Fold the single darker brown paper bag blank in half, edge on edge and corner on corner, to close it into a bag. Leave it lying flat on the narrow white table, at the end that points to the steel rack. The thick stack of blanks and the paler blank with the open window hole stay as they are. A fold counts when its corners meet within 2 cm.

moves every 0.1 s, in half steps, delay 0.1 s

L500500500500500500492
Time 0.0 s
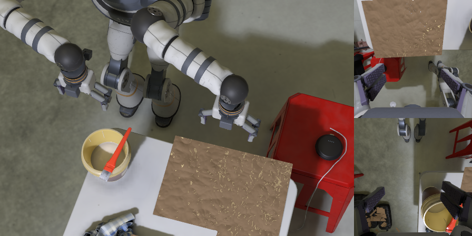C566 R429862430500600500596500471120e378806474 L528857406500600500404500529120e477801450

R511500498500510494500 L511506498500476506500
R529500491502524484496 L527516495497442514485
R542500485502534477500 L541526494497416520500e545512470
R544500484503538475495 L543528492496408522490e545514470
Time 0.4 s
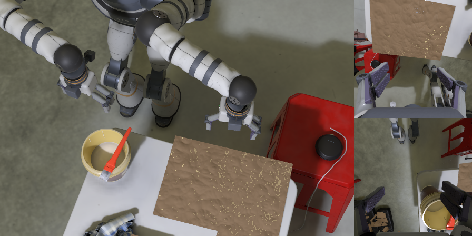C566 R434862428509600500591492458116e378807473 L532859405492600497400492496105e482802447

R543500486501540473500 L543528492496406522500e546514472
R543498486501538473500 L541526492496408522492e542512479
R543500486501538473500 L543526494497406520500e538512482
R544498484501538473496 L543526492497406520494e533512484
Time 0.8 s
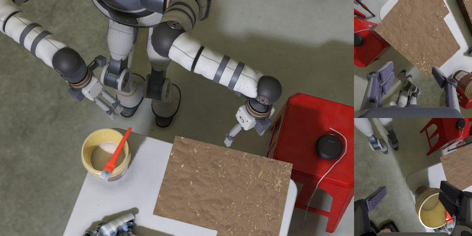C566 R442862425526596496573478435115e377809473 L541865403482597487427477436089e491804441

R545500487501538473500 L543526492498408523500e535512485
R543500486503538474500 L543526492499410525496e542512485
R543500486503538474500 L543526492502412530500e550512486
R542498485501538475496 L543526492503414537495e558514487
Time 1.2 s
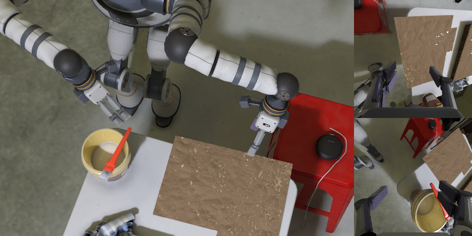C566 R452862422541590489548468418111e376810473 L550870402477594474485470406079e500807438

R543498486501538475500 L545528493506414541500e564516489
R544498484501538473500 L546528491508414543496e564516494
R542500483501536473500 L543528492506416543500e554514498
R542500485501538473497 L540528495506414543496e545512499
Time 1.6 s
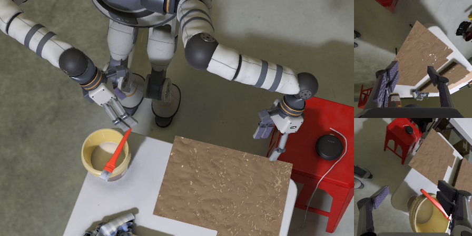C566 R460862419552582477518463409107e377809473 L559876400469587461550480415069e513810437

R542498485501538475500 L534530500506414541500e534510500
R542498483501538475500 L529532502506416543496e527506501
R540500483501538475500 L522534504501420549500e536504507
R540500483501538475496 L515530505491430559496e556500516
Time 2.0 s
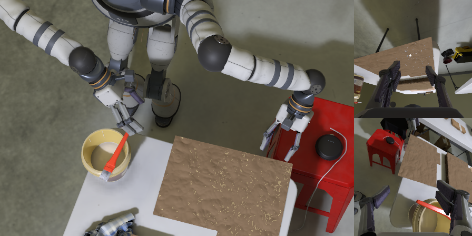C566 R469861416558573463486464408104e382803475 L565883400470578446591507459061e520812437

R537502481501538475500 L509530510482436566500e570500523
R537504480501538475500 L506530513478438566500e573502527
R526502482499530480500 L503522510483452551500
R510502491499516491500e543480518 L502510505493476525500
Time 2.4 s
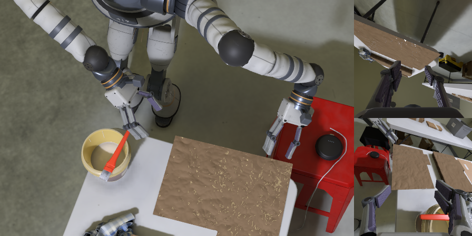C566 R476862412559563450459470414100e398794481 L566888402467556424589544494057e533812442

R499500497e500500500 L499502502
Re477514487
Re467524479
Re456538469
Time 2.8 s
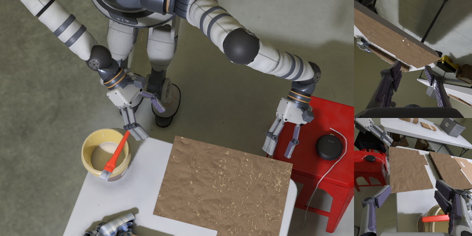C566 R476862412558563448456470415100e395796479 L567889402468555423588547497057e534813442

R500500500e446552461
Re445566459
R507502494499502496495e459570460 L499504502497494508497e503510497
R523506478500512489500e499552468 L499516508490472533500e520522499
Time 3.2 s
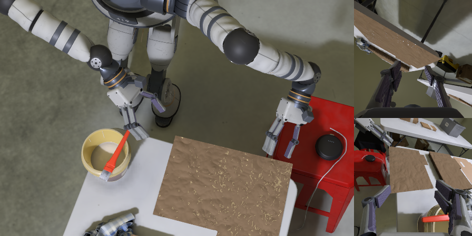C566 R477862411558562448456470415100e385808471 L566889402468554422588548498057e534813442

R541508464502524484490e536534473 L499528515482448555493e545524512
R550514456502528482500 L499538519479436569500e563526525
R547514453501528481495 L497536520478436571496e556532521
R544518450501528481500 L496536522478436571500e556536522
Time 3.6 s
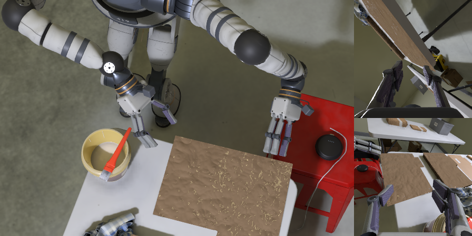C566 R484864404555558440441476423087e391813467 L566894405481535408562577516047e541817444

R543520447501528481496 L498538523479436569496
R542520449501528481500 L499538521481438570500
R535516457500524483500 L498532518483448560500e551536536
R520510473498514489500 L498520512491468537500e525524518
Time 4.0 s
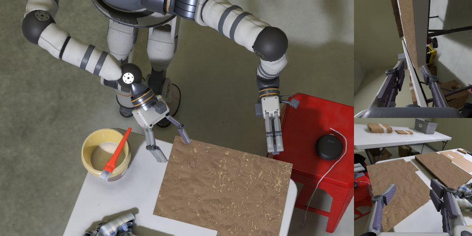C566 R493868393549551430423487437080e405825462 L565903409515517403503598518042e557826453

Le504510501
hold
R501500503500500500500
hold
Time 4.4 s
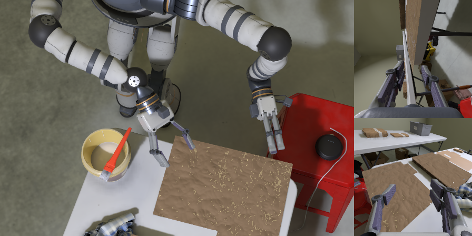C566 R494869392549549428422488439080e406826462 L565904410519517403496598517042e558827453

R502500501
hold
hold
R500500500 L505504474
L510508448
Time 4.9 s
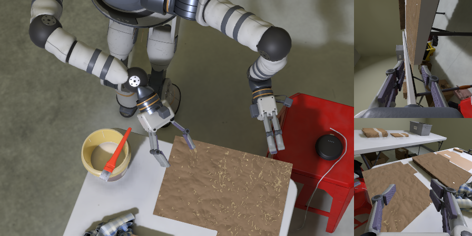C566 R494869392549549428422488439080e406826462 L565904410519518403497598517042e557827453

L512510438
L510510448
L507506469
hold
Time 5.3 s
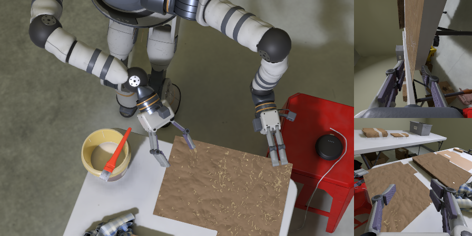C566 R494869392549549428422488439080e406826462 L568906398519517403497599517042e557828453

hold
L499500502500500500460
L500500500500500500460
L500500500500500500460
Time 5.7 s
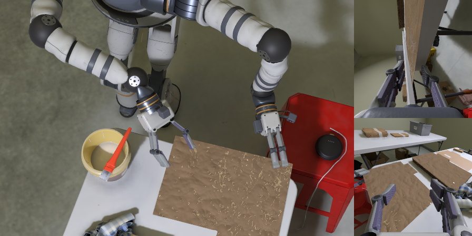C566 R494869392549549428422488439080e406826462 L568906398519517403497598517040e557828452

L500500500500500500460
L500500500
hold
hold
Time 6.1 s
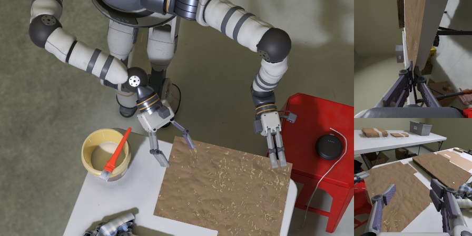C566 R494869392549549428422488439080e406826462 L568906398519517403497598517001e557828453

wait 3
L499478508494500483500
L499458515487500465500
L495452515485500454500
L491456512483500447500e492514486
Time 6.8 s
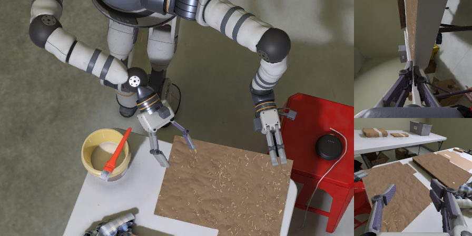C566 R494869392549549428422488439080e406826462 L568900400520510403511599512001e556827452

L486460508482500444500e499520491
L483460506482502444500e512520507
L481460506482502444500e523520519
L481462506481502446500e526520522
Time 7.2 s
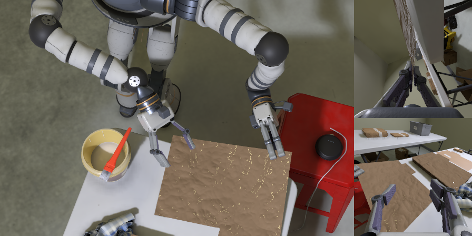C566 R494869392549549428422488439080e406826462 L565892402520491402547588502001e558831452

L477464504481502446500e521520518
L475468506484504445500e516518514
L475474506484504445500e517520517
L475474506484504445500e523516525
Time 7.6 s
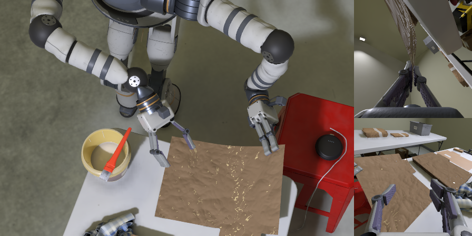C566 R494869392549549428422488439080e406826462 L560885403512474404576564492001e561834455

L476480506484504445500e524516528
L474482507484504445500e512512513
L474486507486506446500e512510515
L475486506486506446500
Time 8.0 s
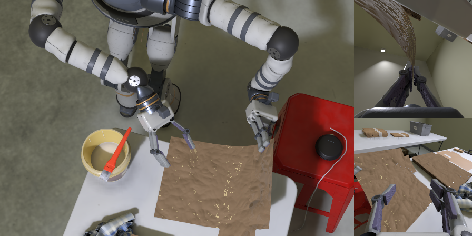C566 R494869392549549428422488439080e406826462 L555881404497462408594530485001e565836459

L475488506486504446500
L472492507486504446500e500498500
L470492506486504446500e501496503
L471496509488504445500
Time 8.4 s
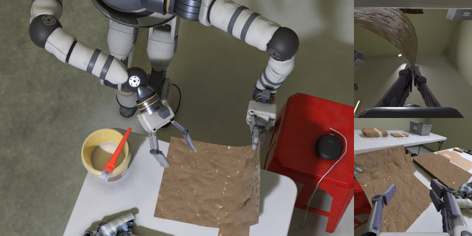C566 R494869392549549428422488439080e406826462 L550879405481458411598497481001e564836459

L469498508488504445500
L468498505488504445500e490482492
L470500506488504447500e490482492
L469504508488504447500e487480489
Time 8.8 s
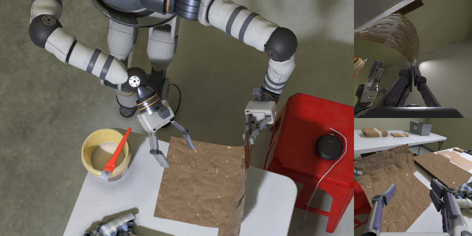C566 R494869392549550428422488439080e406826462 L543879407462462416587454481001e562833457

L468506507488504445500e478478479
L468510507490504445500
L469510508490504445500
L468512507490504445500
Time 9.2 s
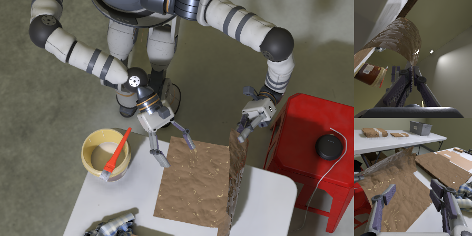C566 R494869392549549428422488439080e406826462 L537880409447473420562424484001e557828453

L463516508488502445500
L458518510490502445500
L451522512490502445500e459476472
L447524512489502447500e457480472
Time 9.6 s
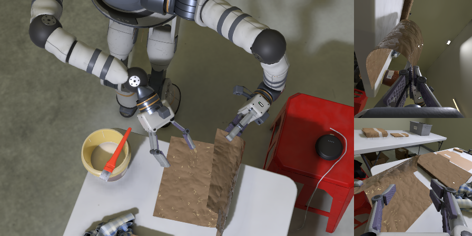C566 R494869392549549428422488439080e406826462 L529883411439490422529405490001e550823448

L432532516492502452500e459490472
L423538519493502461500e468500476
L424544517496502477500e486522480
L430548511499502491500e503538486
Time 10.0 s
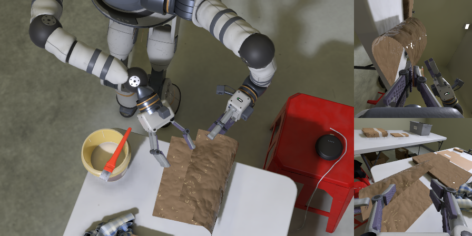C566 R494869392549549428422488439080e406826462 L515890414437504422499400496001e544823443

L440554506e525552501
L453552500e535550510
L475534499
hold
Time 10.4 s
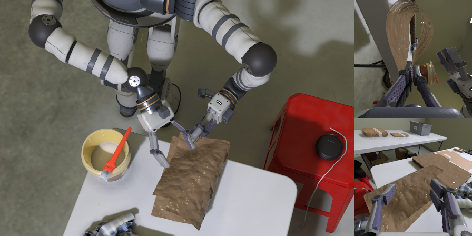C566 R494869392549549428422488439080e406826462 L504900415437504422497400497001e550833444

hold
hold
hold
hold
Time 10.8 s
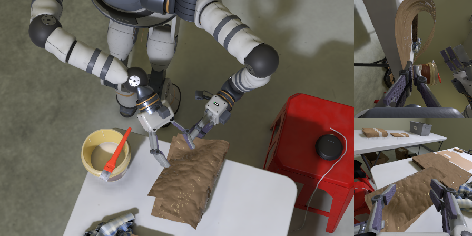C566 R494869392549549428422488439080e406826462 L503901415437505423497400496001e549833444

hold
hold
hold
R494530493499506502492 L485500495
R490558488499512502488 L474500490
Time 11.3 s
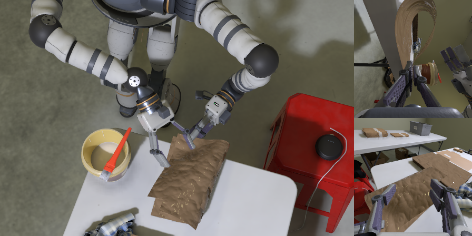C566 R494869392548549428422488439080e406827461 L503901415437505423497400496001e549833443

R488576485499514502500 L477500492
R492574486497510501500
R498572487497506501500
R504570489
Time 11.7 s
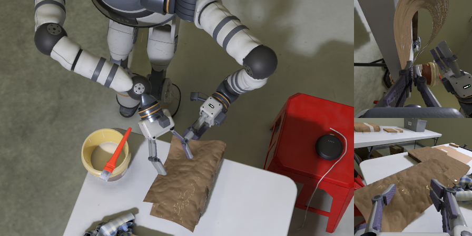C566 R492884389542549424417486445069e409837460 L500901414437505423497400496001e549833443

R507568488
R508566490
R505554491e512548502
R504540495e506546502
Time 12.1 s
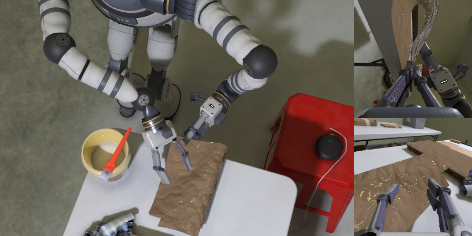C566 R493897386541549423417486446068e413847460 L500901414437505423497400496001e548833443

R501522498e499530502
hold
R498508499502500501497 L500502500
R499508497502500501496
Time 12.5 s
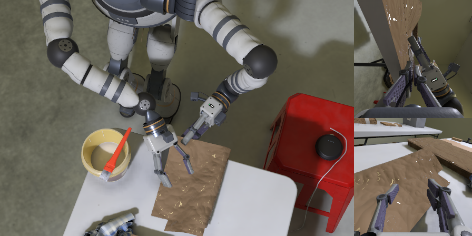C566 R494900386542549423417486446069e413851460 L500901413437505423497400496001e549833443

R498506499501500503509
hold
R501508498502502501490
R501508498502500501505
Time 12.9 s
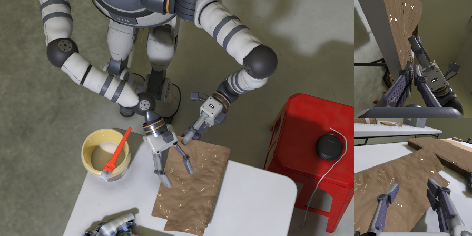C566 R493900386542549424417486446068e413851460 L500901414437505423497400496001e549833443

R500506500502500501490
R500506500500500500490
R500506500500500500497
R500506500502500501496
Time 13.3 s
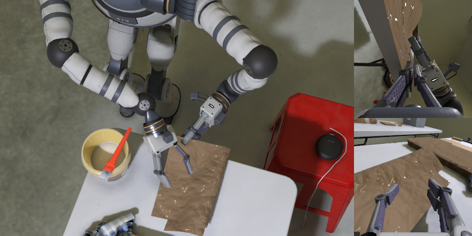C566 R494900386542549423417486446071e413851460 L500901414437505423497400496001e549833443

hold
hold
hold
hold
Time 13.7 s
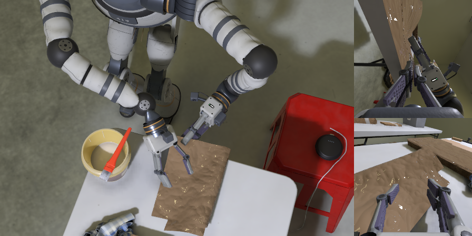C566 R494900386542549423417486446068e413851460 L500901414437505423497400496001e549833443

L500500500500500500512
hold
hold
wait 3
L520500522
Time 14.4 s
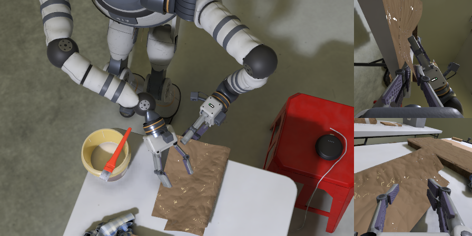C566 R493900386542549423417486446068e413851460 L499901414437505423497400496013e549833443

L554496562
L579474569510498497521
R500506500 L586436532522496493500
L586406491531494490532
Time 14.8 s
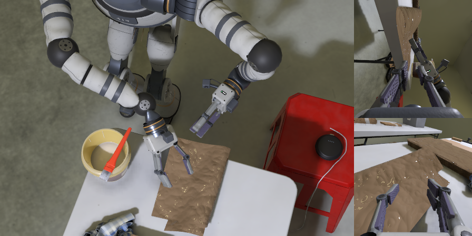C566 R494900386542549423417486446068e413851460 L513895424438513423494401488034e548824445

L589392473536492490500
R500504500 L575402459543488488530e354378509
L549420441550486484500e319422494
L519444424558484481522e304468488
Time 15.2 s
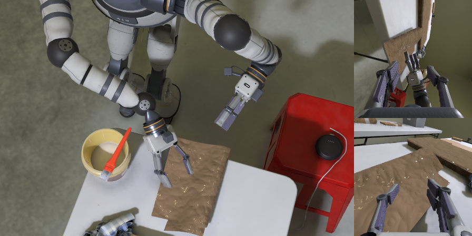C566 R493900386542549424417486446068e413851460 L528876417445543428486411457075e518799445

L495464413563484478500e306512484
L478480409566484477518e334538488
L468492407566484477500e376550491
L462510412564484477510e417556487
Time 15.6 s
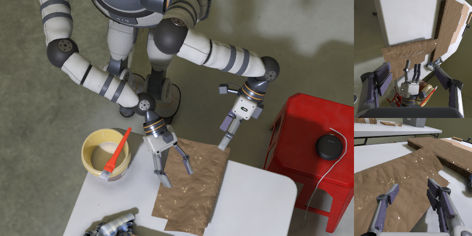C566 R493900386542549424417486446068e413851460 L525871400461579453480443420104e486805443

L456530416566484477500e451566476
L450546420563484478505e481576463
L450560426561486478500e509582457
L460570441550488480500e528580457
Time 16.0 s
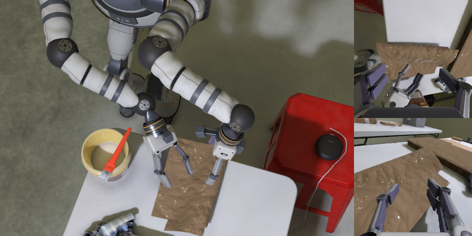C566 R493900386542549424417486446068e413851460 L516879384478597493483489402115e481819436

L486584463528492489500e527572467
L512590483
L527578491
L531564492
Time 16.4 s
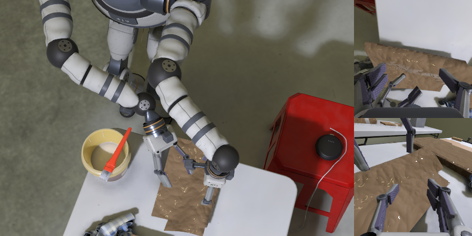C566 R493900386542549424417486446068e413851460 L516895379483598505487503401115e487831431

L526550493
L521538495
L512520496
L503498497
